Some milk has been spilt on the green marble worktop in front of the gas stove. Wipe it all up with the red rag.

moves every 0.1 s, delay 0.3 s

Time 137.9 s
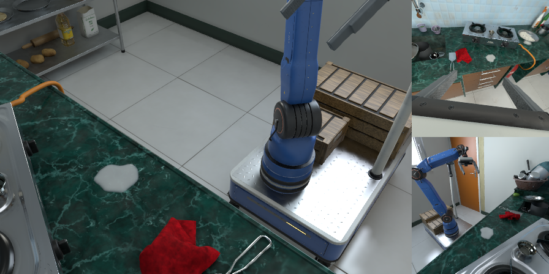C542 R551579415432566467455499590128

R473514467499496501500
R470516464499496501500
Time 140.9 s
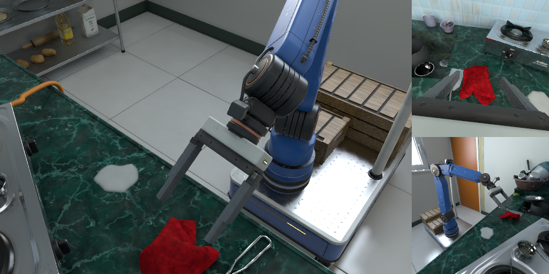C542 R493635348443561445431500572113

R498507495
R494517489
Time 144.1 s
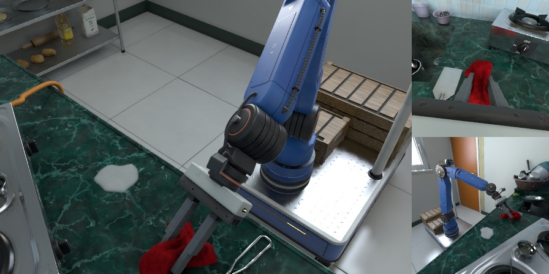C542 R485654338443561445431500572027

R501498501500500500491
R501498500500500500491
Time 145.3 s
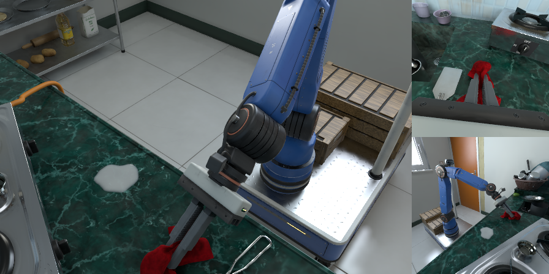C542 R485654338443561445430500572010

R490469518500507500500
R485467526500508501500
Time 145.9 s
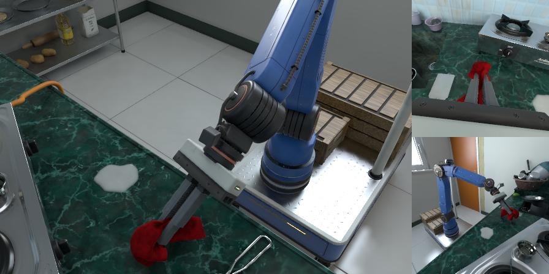C542 R479642348437561451439500579010

R472514549501511500500
R475521545501511500500
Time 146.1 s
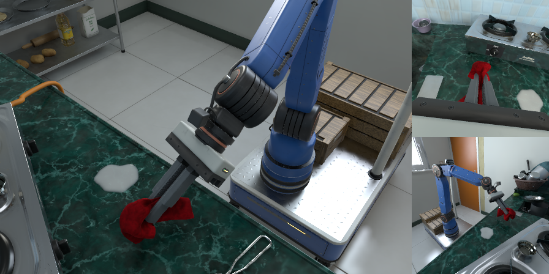C542 R473640359434561456444500583010

R480524536501510500500
R485524527501508500500
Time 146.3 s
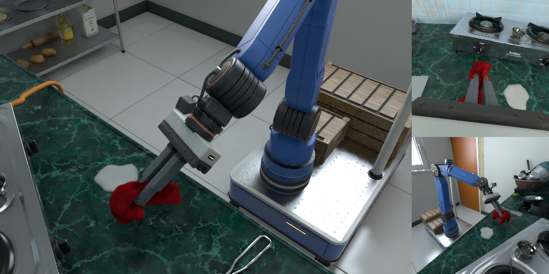C542 R467643369432561460450501587010

R491521517501506500500
R495515511500505500500
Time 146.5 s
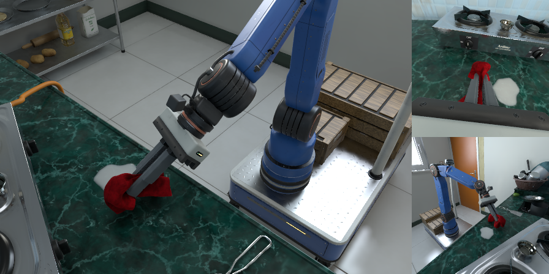C542 R463648377429561465456500590010

R499507505
hold
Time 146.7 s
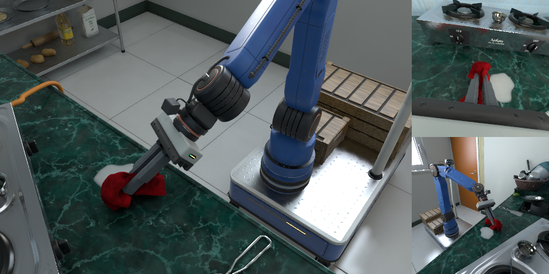C542 R461652380428562467459500591010

hold
hold
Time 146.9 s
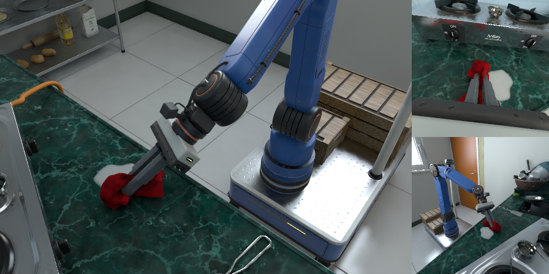C542 R460655382427561469461500592010

R500499505
R499500515
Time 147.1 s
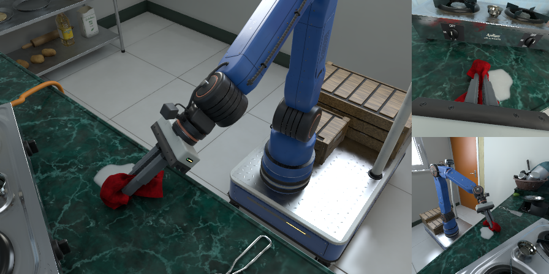C542 R460655382427561469461500592010

R493500525
R483500532
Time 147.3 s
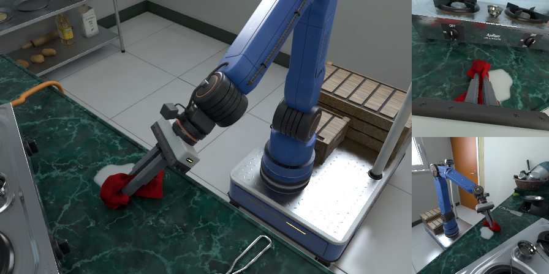C542 R460655382427562469461500592010

R472500534
R464500534
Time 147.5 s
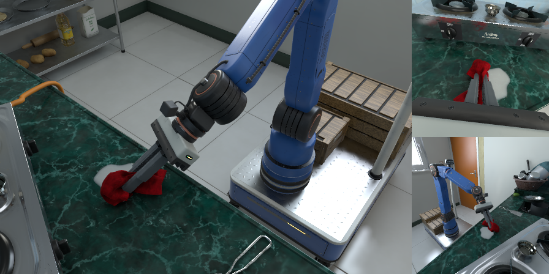C542 R459655387427561469461500592010

R460500529
R460500522
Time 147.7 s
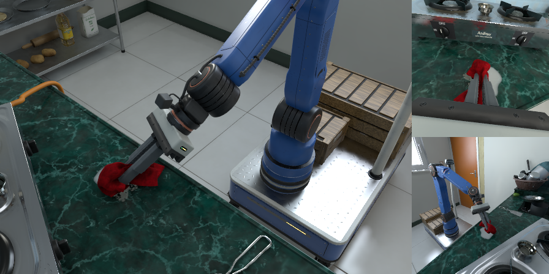C542 R455655392428561469461500592010

R466500512
R474501501
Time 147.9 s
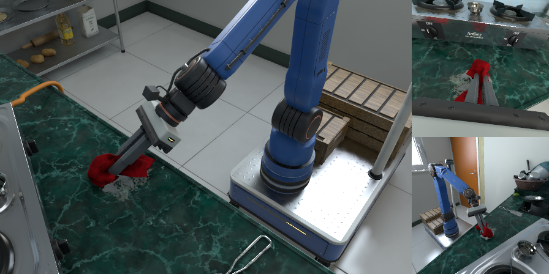C542 R446655399428562469461501592010

R485500488
R497501478
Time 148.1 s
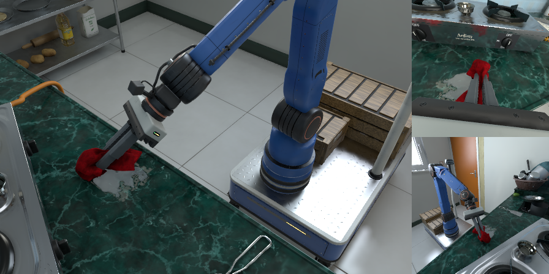C542 R440655402428562469461501592010

R511501470
R524501465
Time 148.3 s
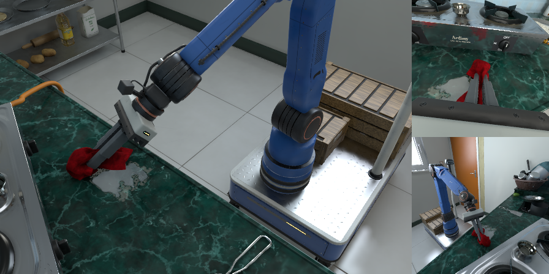C542 R435655401428562469461500592010

R534501464
R539501467
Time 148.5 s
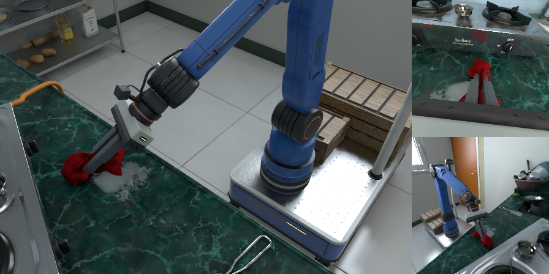C542 R435656397427562470462500592010

R540501475
R537501484
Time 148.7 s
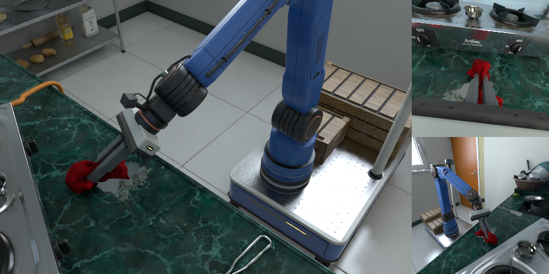C542 R442655388427561470462500592010

R529502496
R518502507
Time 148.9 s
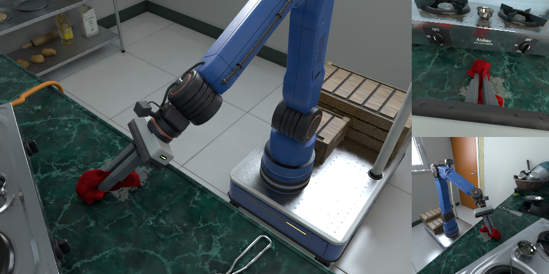C542 R448655384427561470462499592010

R505501518
R493501528
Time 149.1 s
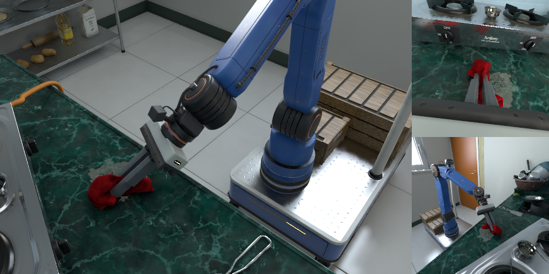C542 R456656381427561470461500592010

R480501534
R469502536
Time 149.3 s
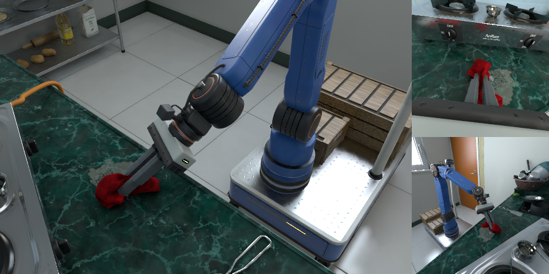C542 R458656384427561469461500592010

R462501533
R459501528
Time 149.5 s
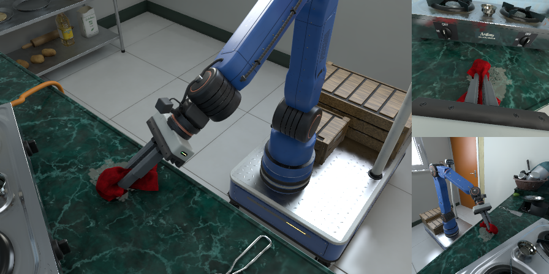C542 R454655390427561469461500592010

R461502519
R467502508
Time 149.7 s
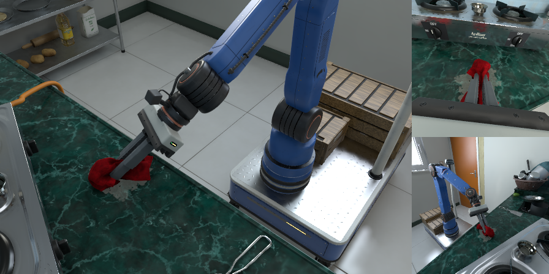C542 R447656397428561468460501592010

R477501496
R488501485
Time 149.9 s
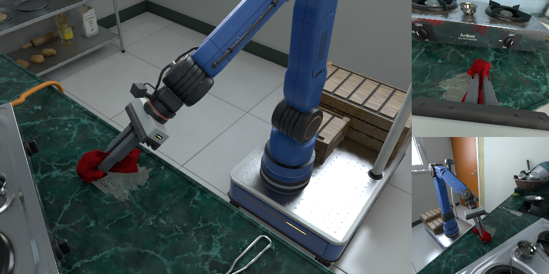C542 R439656401428562469461500592010

R502501475
R515501468
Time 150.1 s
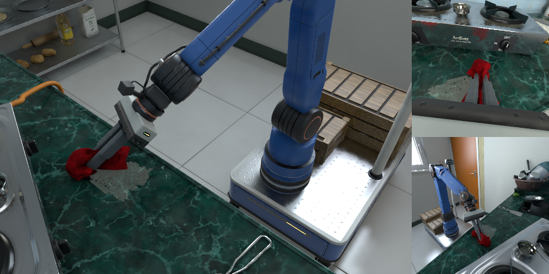C542 R435656401428562469461500592010

R527501464
R536501464
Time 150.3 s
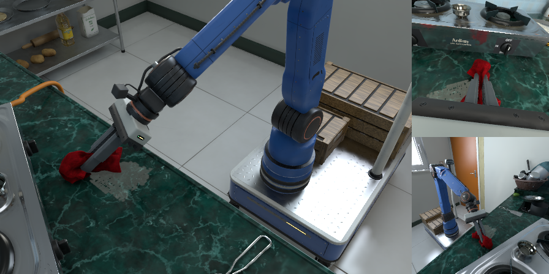C542 R434656397427561470462500592010

R540501470
R540501478
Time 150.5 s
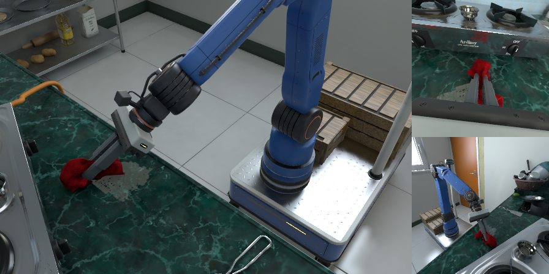C542 R438656390427561470462499592010

R534501488
R526501499
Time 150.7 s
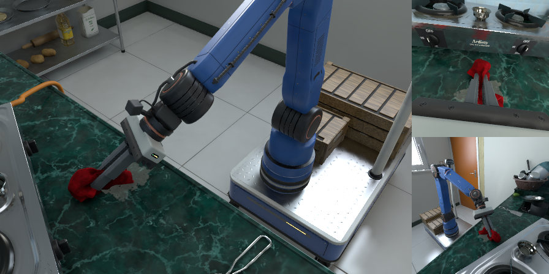C542 R446656384427561470462499592010

R514502511
R502501522
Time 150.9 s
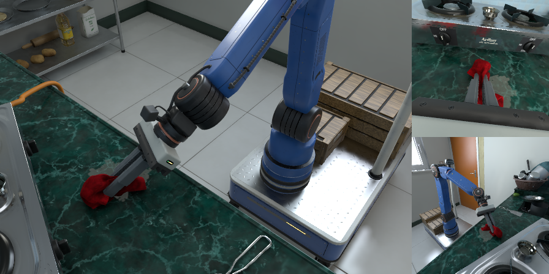C542 R452655381427561470462500592010

R488502530
R476502535
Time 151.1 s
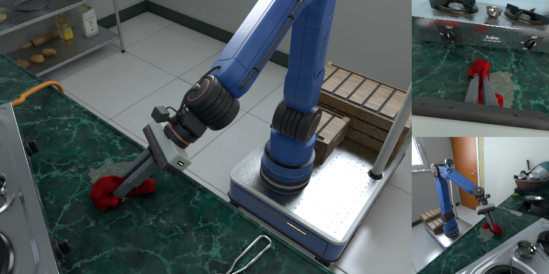C542 R456656382427561469461500592010

R466501535
R460501532
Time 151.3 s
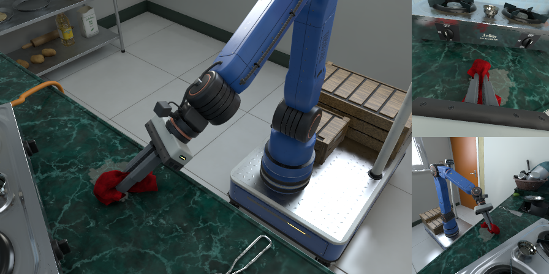C542 R455656386427561469461500592010

R459501525
R462501516
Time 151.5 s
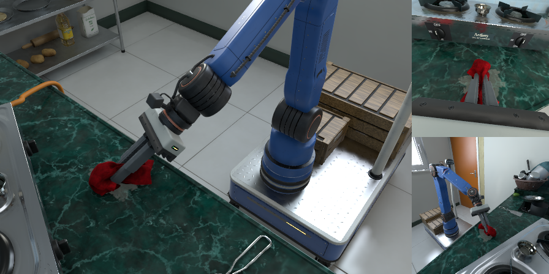C542 R450656393427561468461501592010

R470501504
R480501492
